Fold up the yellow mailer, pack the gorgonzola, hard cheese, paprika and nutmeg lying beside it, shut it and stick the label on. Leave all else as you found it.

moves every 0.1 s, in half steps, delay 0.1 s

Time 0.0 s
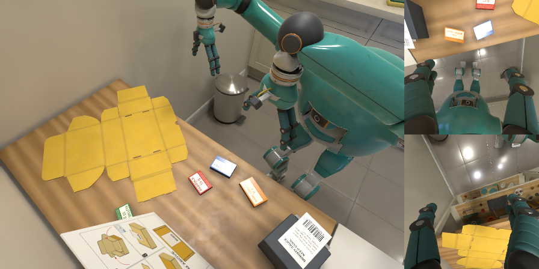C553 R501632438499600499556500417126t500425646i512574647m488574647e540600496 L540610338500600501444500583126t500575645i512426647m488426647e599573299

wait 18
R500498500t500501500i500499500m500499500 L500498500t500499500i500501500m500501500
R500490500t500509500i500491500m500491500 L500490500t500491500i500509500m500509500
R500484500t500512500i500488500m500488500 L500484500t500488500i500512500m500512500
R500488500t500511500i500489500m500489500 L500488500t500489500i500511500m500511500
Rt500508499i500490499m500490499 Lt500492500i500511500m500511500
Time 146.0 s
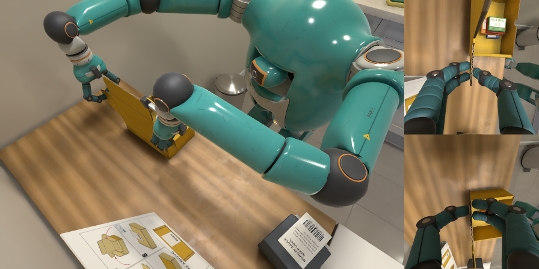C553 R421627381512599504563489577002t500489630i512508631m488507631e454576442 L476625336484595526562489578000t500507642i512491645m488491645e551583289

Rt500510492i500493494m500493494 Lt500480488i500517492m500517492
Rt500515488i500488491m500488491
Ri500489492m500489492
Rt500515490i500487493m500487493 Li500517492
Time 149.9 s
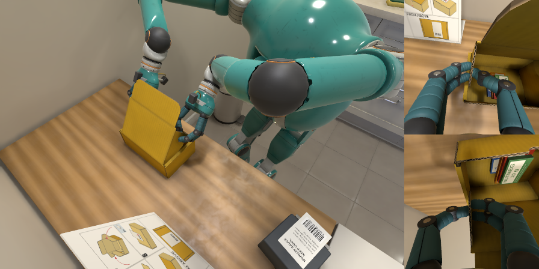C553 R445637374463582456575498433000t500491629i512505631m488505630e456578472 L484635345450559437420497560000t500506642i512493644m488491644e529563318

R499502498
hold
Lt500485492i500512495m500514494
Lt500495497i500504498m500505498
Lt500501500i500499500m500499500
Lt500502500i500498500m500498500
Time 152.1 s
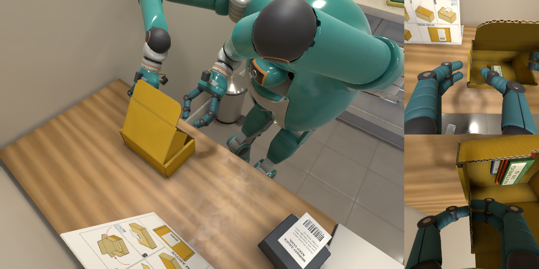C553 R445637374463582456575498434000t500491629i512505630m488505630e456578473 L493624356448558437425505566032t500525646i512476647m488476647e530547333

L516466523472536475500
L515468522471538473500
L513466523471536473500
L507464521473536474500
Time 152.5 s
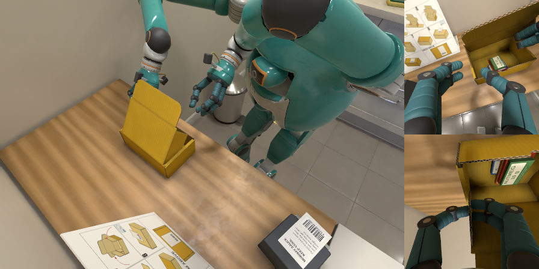C553 R445637374463582456575498434000t500491629i512505630m488505630e456578473 L496617361442555440450534580032t500525646i512476647m488476647e533539338

L502464520473536474500
L491466517472536475500e518476495
L479470512472536475500e515484489
L468474505471536473500
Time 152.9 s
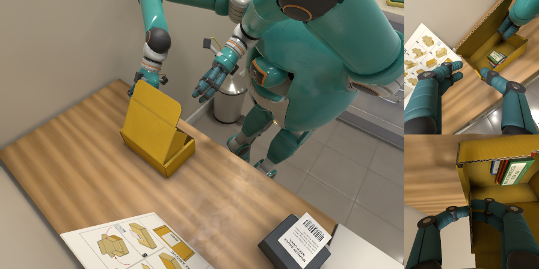C553 R445637374463582456575498434000t500491629i512505630m488505630e456578473 L496609365437555445481558580032t500525646i512476647m488476647e537532339

L462478501471538473500
L461480500472538475500
L462482499472536475500
L461482500472536475500
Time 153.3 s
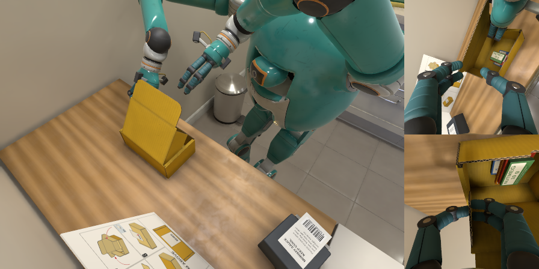C553 R445637374463582456575498434000t500491629i512505630m488505630e456578473 L487604366433557451515574565032t500525646i512476647m488476647e540529335

L462484499474536475500
L477490500484522484500
L493496500494508494500
hold
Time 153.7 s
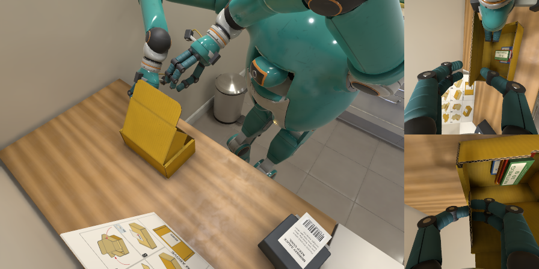C553 R445637374463582456575498434000t500491629i512505630m488505630e456578473 L481601366433559456538579548032t500525646i512476647m488476647e543527333

hold
L486514492t500499500
L474528483t500496500i500504500m500504500
Rt500515490i500487489m500488493 L470532480t500495500i500505500m500505500
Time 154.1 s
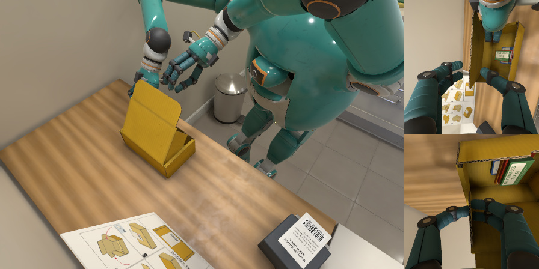C553 R445637374463582456575498434000t500491629i512505630m488505630e456578473 L479603365433559456538579548031t500525646i512476647m488476647e542528332

L471524482t500495500i500505500m500505500
L478520485t500499500i500501500m500501500
L484514488t500493498i500505499m500505499
L492508493t500498500i500502500m500502500
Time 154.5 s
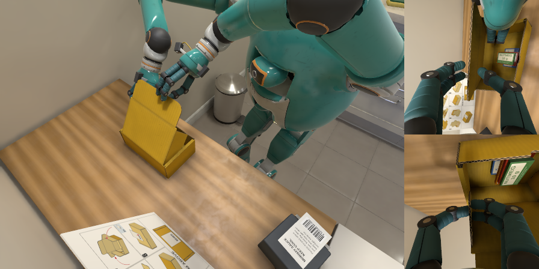C553 R445637374463582456575498434000t500491629i512505630m488505630e456578473 L473609361433559456538579548021t500519645i512481646m488481646e539533330

L496502498t500494498i500504499m500504499
Lt500502500i500499500m500499500
L500500500t500498501i500503501m500503501
Lt500498502i500503501m500503501
Lt500497501i500504500m500504500
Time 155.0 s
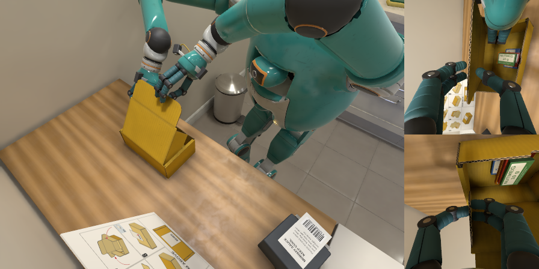C553 R445637374463582456575498434000t500491629i512505630m488505630e456578473 L473609361432559456538579548016t500517645i512483646m488484646e538534330

Lt500495500i500506500m500506500
Lt500494500i500506500m500506500
Li500505500m500505500
Lt500495500i500506500m500506500
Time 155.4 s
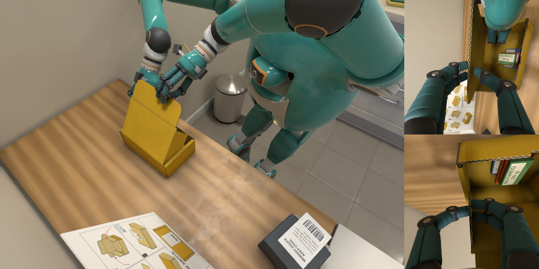C553 R445637374463582456575498434000t500491629i512505630m488505630e456578473 L473609361432559456538579548005t500511646i512489647m488489647e538534330

Lt500495498i500505498m500504498
Lt500485492i500513494m500512494
Lt500475484i500520489m500519489
Lt500473482i500522488m500521488
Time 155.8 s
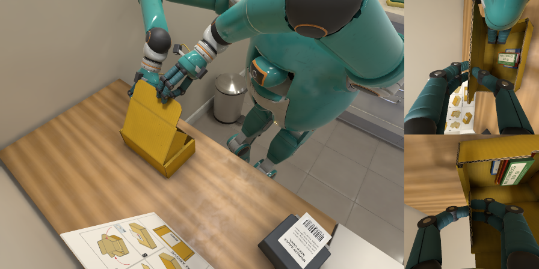C553 R445637374463582456575498434000t500491629i512505630m488505630e456578473 L473609361432559456538579548000t500508646i512491647m488493647e538534330

Li500522488m500521489
Lt500474484
hold
Li500523488
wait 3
L501498502
hold
hold
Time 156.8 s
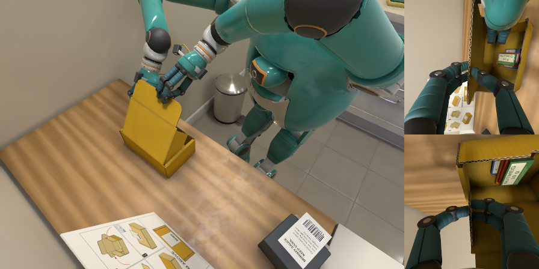C553 R445637374463582456575498434000t500491629i512505630m488505630e456578473 L473609361433560456538579548000t500506644i512492647m488493646e538534330

hold
Rt500508495i500492495m500494497
Rt500500501i500499500m500499500
Rt500498500i500501500m500501500
Rt500497500i500503500m500503500
Rt500497499i500504500m500504500 L500498500
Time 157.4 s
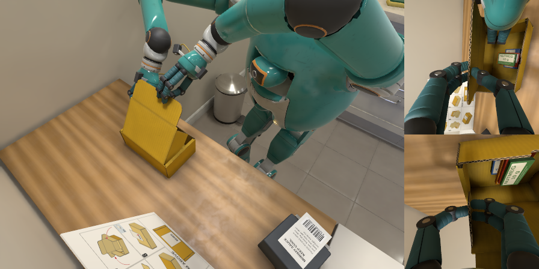C553 R445637374463582456575498434001t500488629i512506630m488506630e456578473 L473609361433559456538579548000t500506644i512492647m488493646e538534330

Rt500492501i500510500m500510500
Rt500485500i500515501m500515501
Rt500485500i500513500
Rt500494499
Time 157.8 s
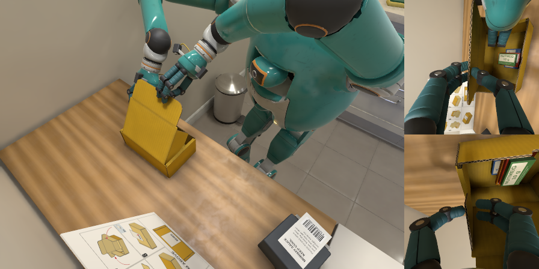C553 R445637374464582456575498434023t500477630i512517631m488518630e456578473 L473609361433559456538579548000t500506644i512492647m488493646e539533330

Rt500501500
hold
hold
hold
R501496502
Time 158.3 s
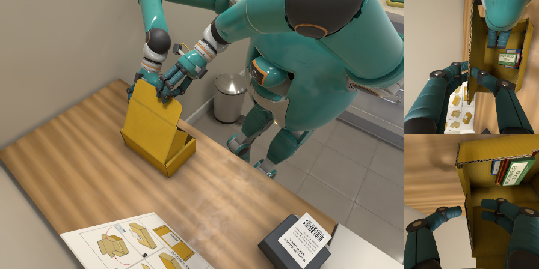C553 R445637374464582456575498434030t500475629i512523630m488523631e456578473 L473609361433559456538579548000t500506644i512492647m488493646e539533330

R503490505
R508484509
R514464520500498500500t500493500i500508500m500508500
R524436534500492500500t500488505i500516510m500516509
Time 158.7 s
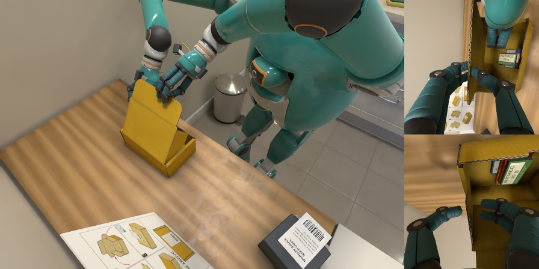C553 R446635375463582456575498434030t500476630i512523630m488523631e457577474 L473609361433559456538579548000t500506644i512492647m488493646e539533330

R518434540503476501500t500483513i500522516m500522515
R500458532507454500500t500482514i500517513m500517513
R483478523507440500500t500487510
R473490518506436499500i500504502m500504502
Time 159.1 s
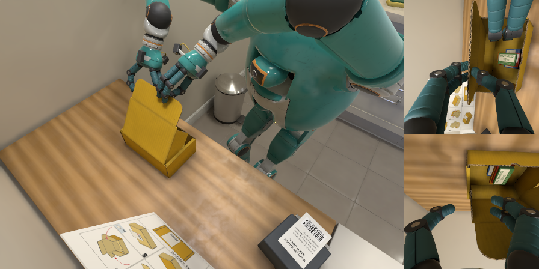C553 R449623382472583452586500449069t500458641i512544645m488544644e462570485 L473609361432559456538579548000t500506644i512492647m488493646e539533330

R468498516507436500500i500502501
R465504515508434502500
R464506514508432502500 Lt500475485i500524487
R462508515507428500500t500499500
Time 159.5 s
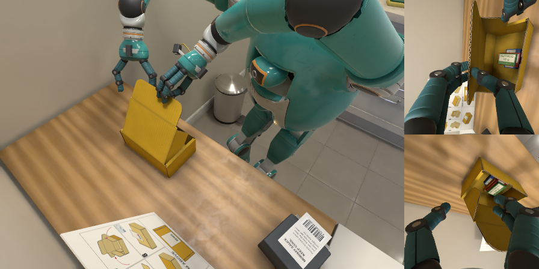C553 R442623386499586449600502502080t500452645i512548646m488548646e463571487 L473609361433559456538579548000t500506644i512492647m488493646e539533330

R460508514508422502500
R458508515509418504500
R457508513509418504500
R460508507505420504500
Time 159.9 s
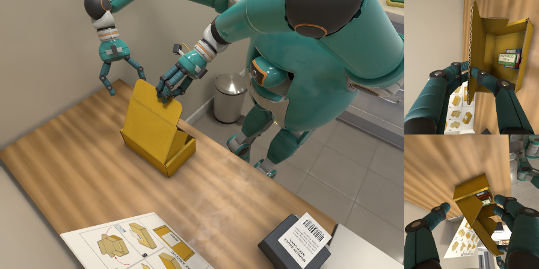C553 R435624390522589460586502551080t500451646i512548646m488548646e458575478 L473609361433559456538579548000t500506644i512492647m488493646e539533330

R468510481489424513500
R477512456472428519500
R481512446464432521500
R480512445462432522500
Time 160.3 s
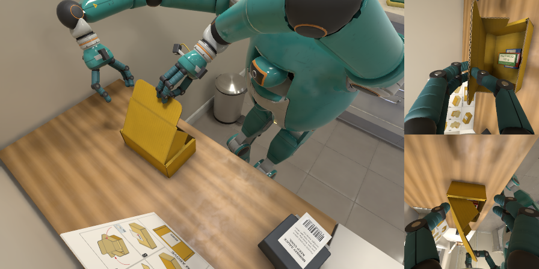C553 R427626385535588469537518591080t500451646i512548646m488548646e453582460 L473609361433559456538579548000t500506645i512492647m488493646e539533330

R479512443462432522500
R482514444461432520500
R490512443461432520500
R502512443461432520500
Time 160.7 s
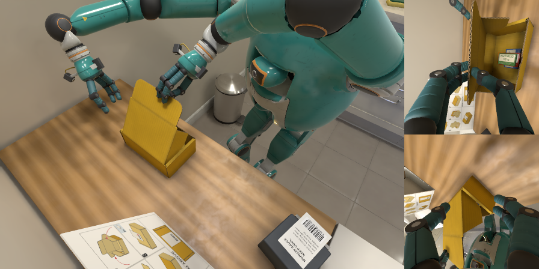C553 R424629374539584463491543590080t500451646i512548646m488548646e453586449 L473609361433559456538579548000t500506645i512492647m488493646e539533330

R519510448461432520500
R529510451464434521500
R536510454464434521500
R541510456463434519500
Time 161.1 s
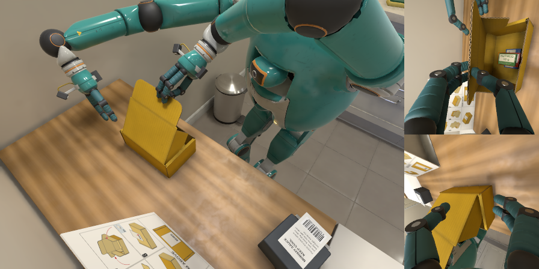C553 R427631362546580461444560557080t500451646i512548646m488548646e454590436 L473609361433559456538579548000t500506645i512492647m488493646e539533330

R548510452470444515500
R557510442476460511500
R569512431487480505500
R573516430497494502500
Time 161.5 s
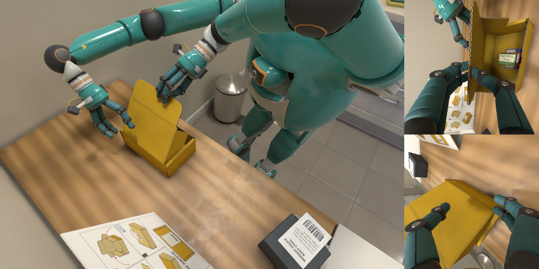C553 R440634349552577463421560512080t500451646i512548646m488548646e457594427 L473609361433559456538579548000t500506645i512492647m488493646e539533330

R567522448
R555528471e500516504
R536526495
R521522509
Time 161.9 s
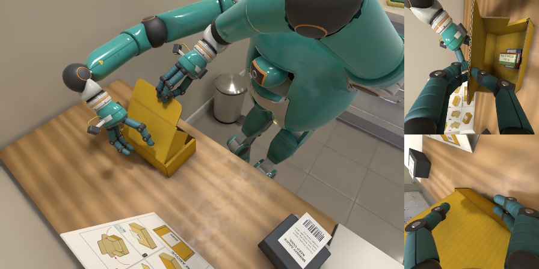C553 R452638339552577464420559511080t500451646i512548646m488548646e458597425 L473609361433559456538579548000t500506645i512492646m488493646e539534330

hold
hold
R500500500 L500500500498500504500e501494509
R501500502 L503504501485500513500
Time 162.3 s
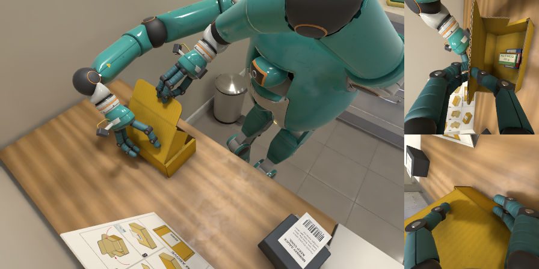C553 R455641340552577464420559511080t500451646i512548646m488548646e457599428 L473609361433559456538579548000t500506645i512492646m488493646e539534330

R502500503 L505510504467498523500
L508516509461498529500
L510522513464500530500t500476486i500525486
L510526513463500528500
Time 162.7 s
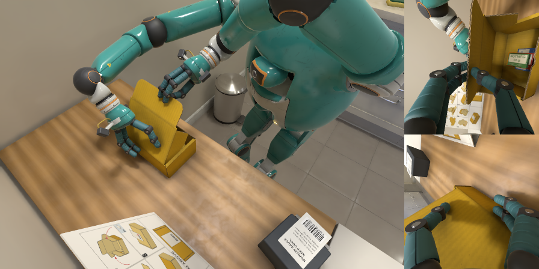C553 R455641340552577463420559511080t500451646i512548646m488548646e457599429 L474610361425539446525591532000t500506644i512491647m488493646e534535342

L509530511463500528500
L508534509467500526500
L507534508471500521500i500527485m500522488e482556582
Rm500499501 L502532503480500514500e492544571
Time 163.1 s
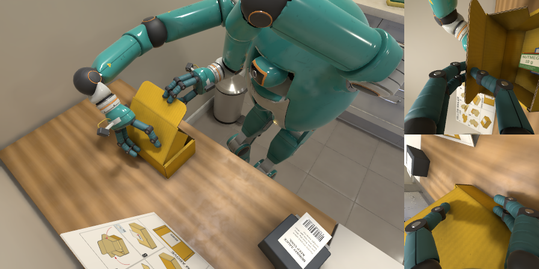C553 R455641340552577463420559511081t500451646i512548646m488549646e457599429 L476615364420508440504600507000t500505644i512490647m488492647e527547361

Rm500498501 L500532500e496530541
L498532497501500497500
Rm500496500 L494534494508500493500
L493532492512498489500
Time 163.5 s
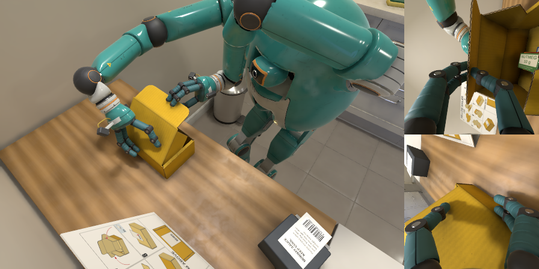C553 R455640340552577463420559511082t500451646i512548646m488551647e457599429 L477620365420498440498600498000t500505644i512491646m488492647e526553371

Rm500495500 L493530492515498487500t500482490i500519490m500518491
Rt500503500i500498500m500497500 L494526494519494485500t500493497i500506498m500506498
R500504500t500507500i500495500m500495500 L496522498520490482500t500499499i500497501m500499501
R500504500500500500500t500508500i500494500m500494500 L498524501522490478500t500500498i500496501m500499500
